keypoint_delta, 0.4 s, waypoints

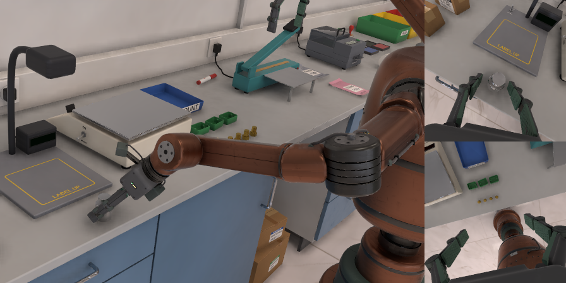R 281 394 1597, 0 100 0, 63 0 77, 138. L -139 745 1071, -56 79 26, 41 0 91, 70. Camera 781, 7 45 89, 99 -15 0

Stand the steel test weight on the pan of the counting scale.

L500500501483500462516499535
